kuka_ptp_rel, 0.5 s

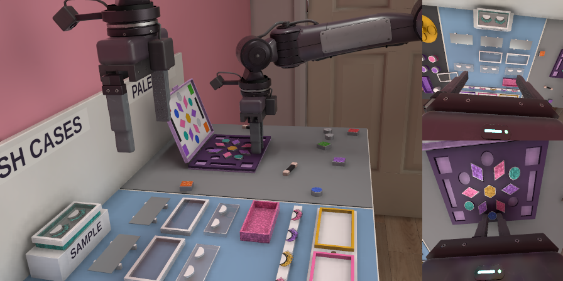R joints -7 2 1 92 -25 -84 24, 407 -213 22, 0 0 -100, 1 -100 0, 20. L joints 93 43 -112 100 -70 -1 146, 469 201 208, 0 0 -100, 0 -100 0, 110. Torso joints 885. Base. Camera 212 715 391, 29 -89 -35, -96 -29 -7

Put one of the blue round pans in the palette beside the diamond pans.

R: PTP_REL {A1 -0.03, A2 0.04, A3 -0.10, A4 0.14, A5 0.06, A6 -0.07, A7 0.06}
R: GRIP(34.8)
